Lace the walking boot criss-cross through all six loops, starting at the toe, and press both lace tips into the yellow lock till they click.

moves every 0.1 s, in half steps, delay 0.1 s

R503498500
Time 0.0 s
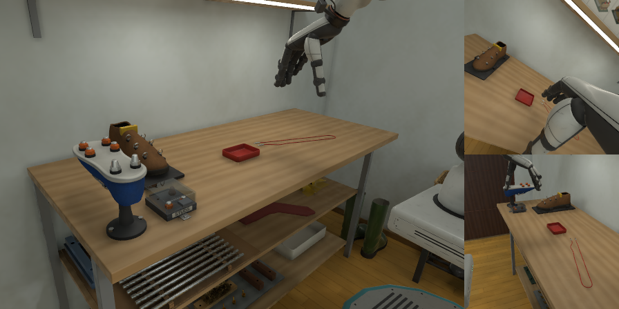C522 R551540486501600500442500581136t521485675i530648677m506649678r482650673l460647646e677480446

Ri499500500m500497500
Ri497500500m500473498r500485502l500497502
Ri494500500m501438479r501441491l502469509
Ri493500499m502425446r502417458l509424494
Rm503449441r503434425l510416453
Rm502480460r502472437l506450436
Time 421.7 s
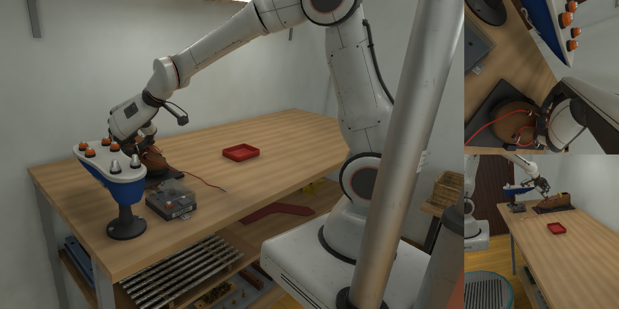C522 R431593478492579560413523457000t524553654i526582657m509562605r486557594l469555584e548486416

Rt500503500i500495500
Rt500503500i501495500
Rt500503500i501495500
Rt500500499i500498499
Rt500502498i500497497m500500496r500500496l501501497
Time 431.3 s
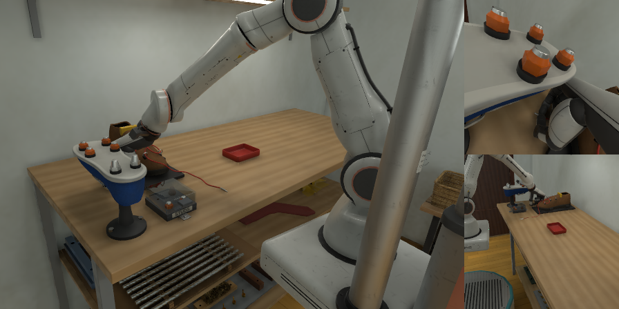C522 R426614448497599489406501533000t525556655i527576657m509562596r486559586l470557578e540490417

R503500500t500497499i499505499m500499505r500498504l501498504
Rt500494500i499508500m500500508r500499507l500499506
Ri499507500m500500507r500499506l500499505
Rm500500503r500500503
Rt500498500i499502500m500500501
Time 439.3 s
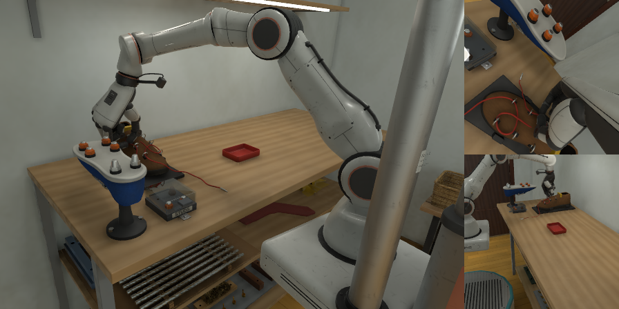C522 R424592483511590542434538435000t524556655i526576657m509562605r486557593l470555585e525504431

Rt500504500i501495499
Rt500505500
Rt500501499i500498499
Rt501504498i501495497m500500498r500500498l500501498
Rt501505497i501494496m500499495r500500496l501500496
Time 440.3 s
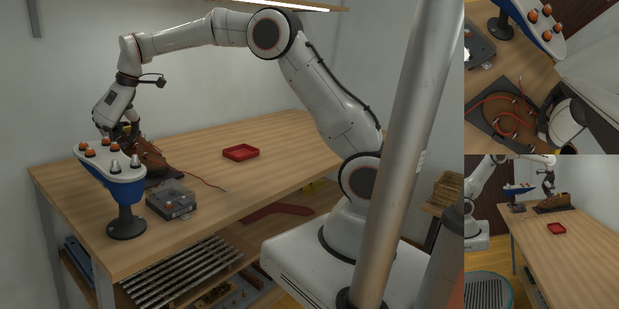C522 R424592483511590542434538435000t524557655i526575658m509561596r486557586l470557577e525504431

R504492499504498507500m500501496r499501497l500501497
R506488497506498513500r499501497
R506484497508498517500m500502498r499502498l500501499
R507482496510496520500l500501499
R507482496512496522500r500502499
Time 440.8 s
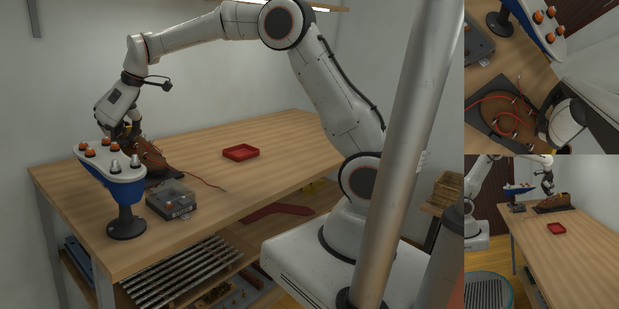C522 R424589483499588548431534436000t524557655i526575658m509563592r486559582l469559574e532497427

R507482496510496523500
R506484497508496520500
R504488499508496515500
R504492499505498509500
R504494499501498504500
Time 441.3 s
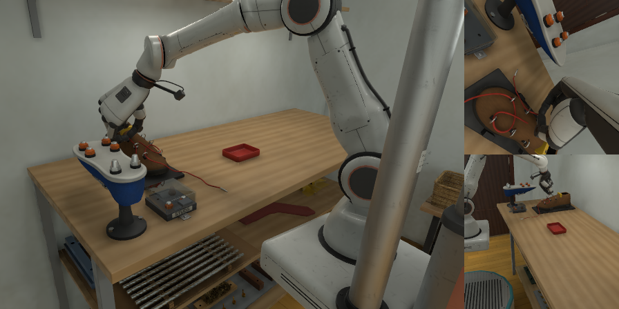C522 R424585483484582555428528437000t524557655i526575658m509563592r486560581l469559574e541491422

hold
hold
R504496502500502503500
R506494503501504507500
R510492505499506511500
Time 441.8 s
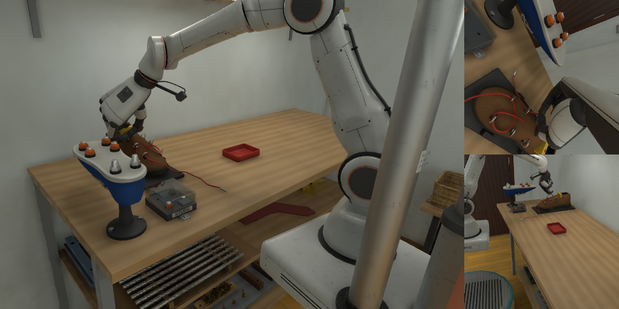C522 R424585484482582555427526437000t524557655i526575658m509563592r486560581l469559574e542490422

R512492508498508515500
R514494512496510514500
R514494512494514511500
R512496511491516508500
R515498511490518507500
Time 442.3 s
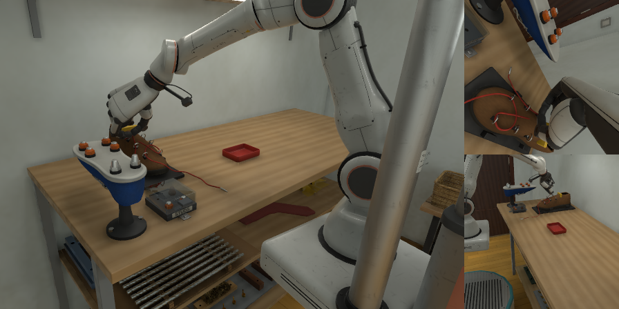C522 R426584486480582553418515445000t524557655i526575658m509563592r486560581l469559574e547488421

R514498512490518504500
R514498509490516504500
R511498506491510502500
R510496505496506501500
R506498503499504501500
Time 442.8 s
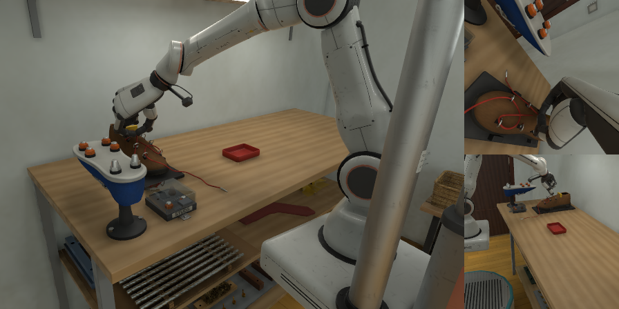C522 R429584488484586548411508455000t524557655i526575658m509563592r486560581l469559574e548488422

R503498500500502500500
hold
hold
R504498499
hold
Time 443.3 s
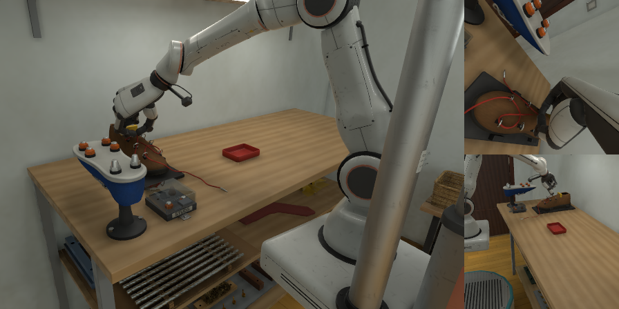C522 R429585488484586548411509456000t524557655i526575658m509563592r486560581l469559574e548488422

hold
hold
hold
hold
hold
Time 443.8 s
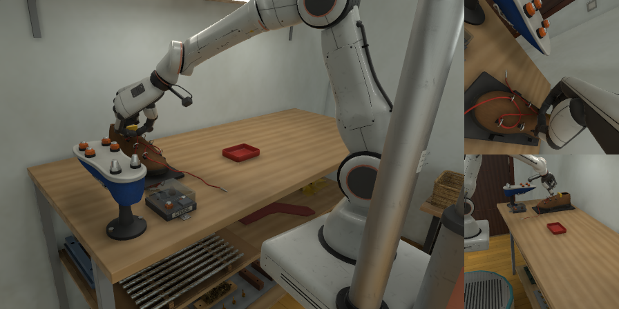C522 R429585488484586549411509456000t524557655i526575658m509563592r486560581l469559574e548488421

hold
hold
hold
hold
hold
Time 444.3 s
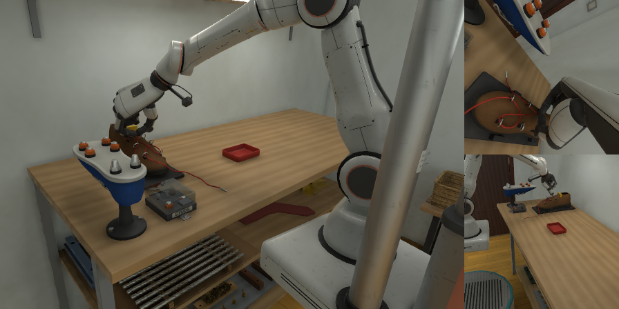C522 R429585488484586549411509456000t524557655i526575658m509563592r486560581l469559574e548488421

hold
hold
hold
hold
R500496497501498499500
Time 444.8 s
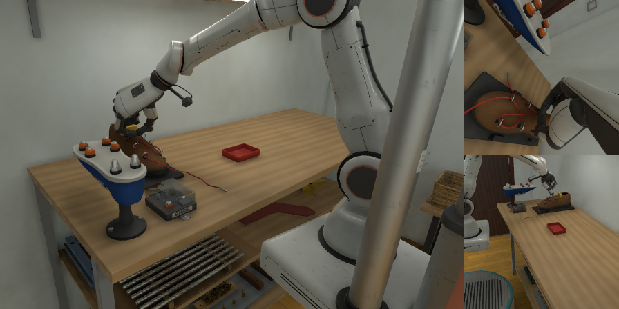C522 R429585488484586549411509456000t524557655i526575658m509563592r486560581l469559574e548488421

R497498494503494497500
R493498490504488496500
R489498488505482493500
R487496485506480492500
R485498484508480490500
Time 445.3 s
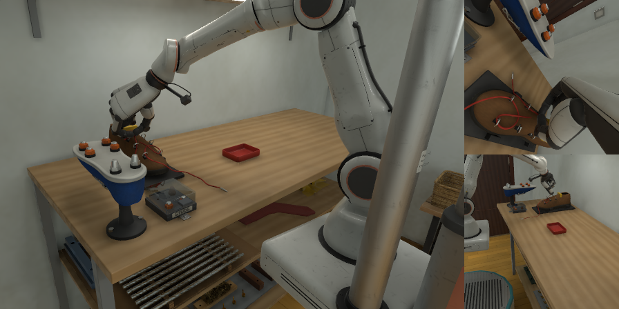C522 R426584486483585550418515445000t524557655i526575658m509563592r486560581l469559574e545489422

R485498487506482492500
R486498491505486493500
R489496497
R489492502501500499500
R493492507500504500500
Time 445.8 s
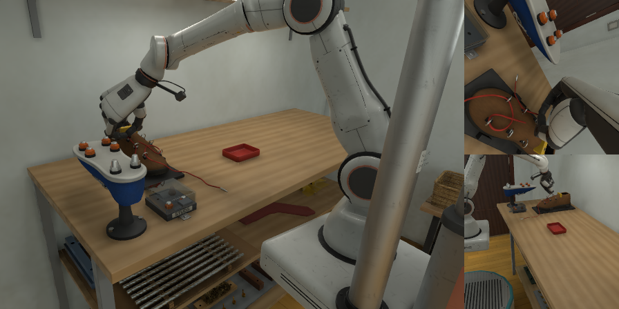C522 R422584484482584552424522439000t524557655i526575658m509563592r486560581l469559574e541491423

R497492511497504503500
R504492513495504507500
R508492515494506508500
R511494512494508508500
R514498512494512505500
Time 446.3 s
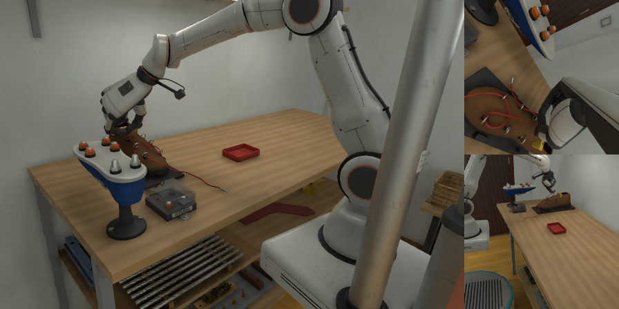C522 R422583488481585549420516442000t524557655i526575658m509563592r486560581l469559574e542491425

R515498511494516505500
R515498511494520505500
R517498509493520504500
R514498509493518504500
R512498508496516504500
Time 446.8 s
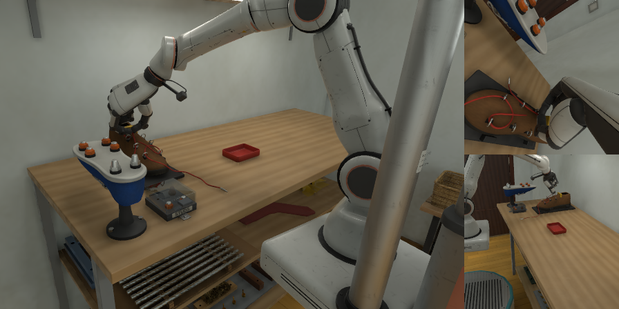C522 R426583491486587546411509456000t524557655i526575658m509563592r486560581l469559574e544490424

R510498505499510501500
R504498502500504500500
hold
hold
R504496499
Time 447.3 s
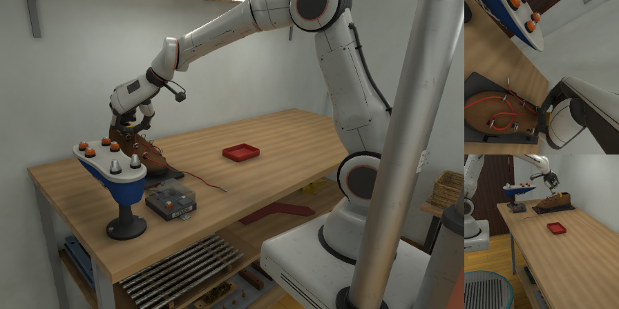C522 R426583491488588546409508460000t524557655i526575658m509563592r486560581l469559574e545489424

hold
hold
hold
hold
hold
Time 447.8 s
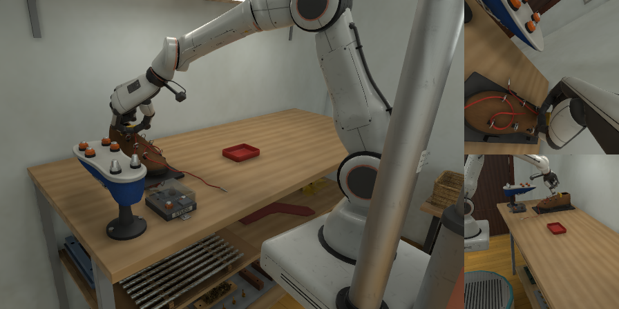C522 R427583491488588546409508460000t524557655i526575658m509563592r486560581l469559574e545489424

hold
hold
hold
hold
hold
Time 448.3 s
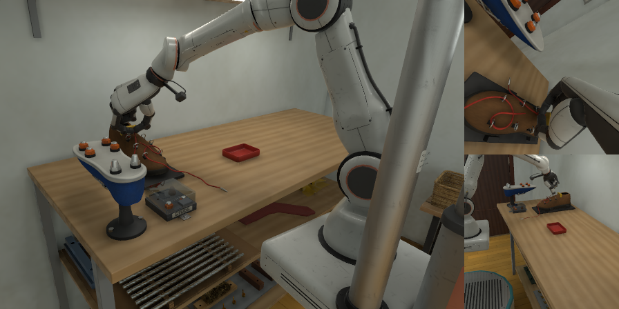C522 R427583491488588546409508460000t524557655i526575658m509563592r486560581l469559574e545489424

hold
hold
hold
hold
R504498499500502500500
